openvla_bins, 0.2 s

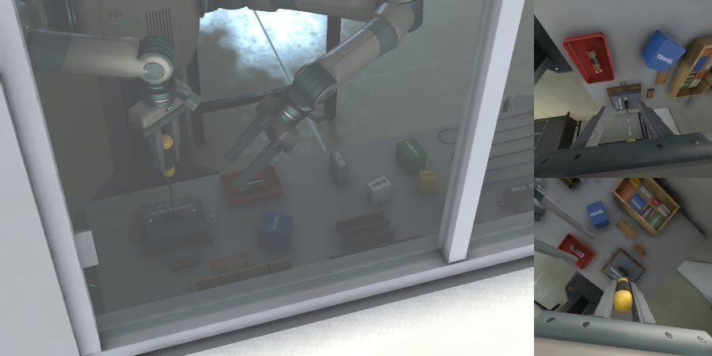R -207 -38 1798, 0 71 70, -67 53 -53, 29. L -66 -20 1883, -63 67 40, 29 67 -68, 70. Base. Camera 1446, -1 -71 -70

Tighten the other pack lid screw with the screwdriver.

140 125 130 128 66 70 0 128 128 128 128 128 128 140 128 128 128
